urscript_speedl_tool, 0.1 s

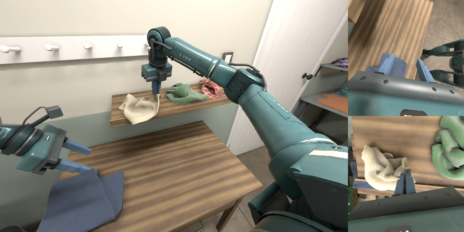R -80 230 529, -15 96 21, 79 -1 61, 4. L -256 313 236, 52 82 25, 43 0 -90, 58. Base. Head -29 34. Camera 1420, 0 56 83, 100 0 0

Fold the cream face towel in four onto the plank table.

speedl(in_tool([0.000, -0.026, -0.074, 0.05, 0.20, -0.12]), a=5) # right
rq_move(251) # right
speedl(in_tool([0.000, 0.000, 0.000, 0.00, 0.00, 0.00]), a=5) # left
rq_move(120) # left
set_base([0.000, 0.000, 0.00])
set_head([0.00, 0.00])
